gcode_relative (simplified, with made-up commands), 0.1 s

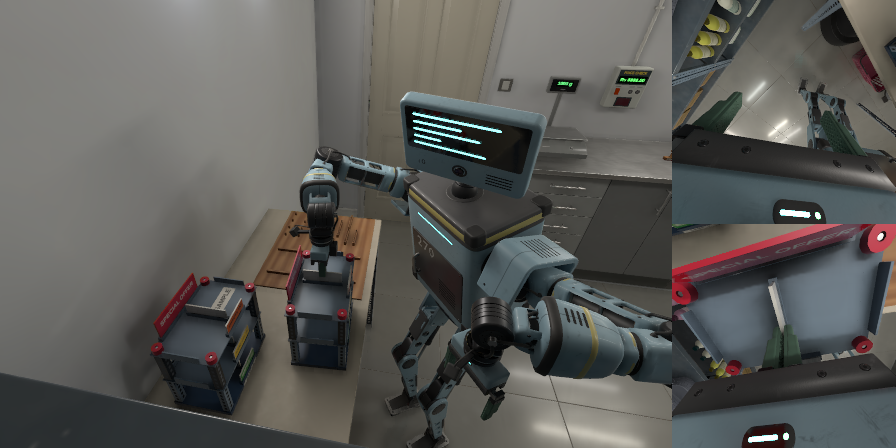R 442 -86 292, 0 0 -100, -48 -88 0, 3. L 286 392 317, 0 0 -100, 0 -100 0, 110. Base. Camera 694 671 1032, -30 -76 -58, -93 37 0

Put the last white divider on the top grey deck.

T1 G91 G1 X0.1 Y-0.1 Z-2.2 A0.1 B0.2 C0.0 S0.0
